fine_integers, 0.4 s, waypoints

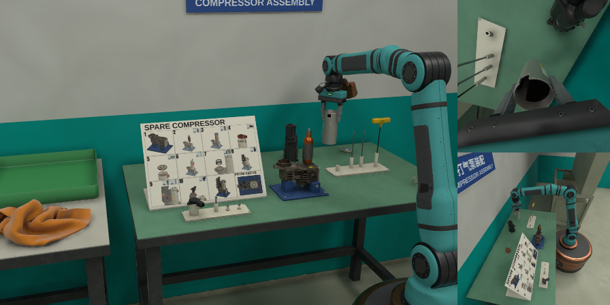R 779 -106 925, 0 0 -100, 92 39 0, 62. Camera -814 1163 1444, 85 -42 -32, -44 -90 0
77933,-10634,92517,17289,26208,25,6151

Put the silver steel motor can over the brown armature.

70145,-5574,99015,9635,29902,-1,5147
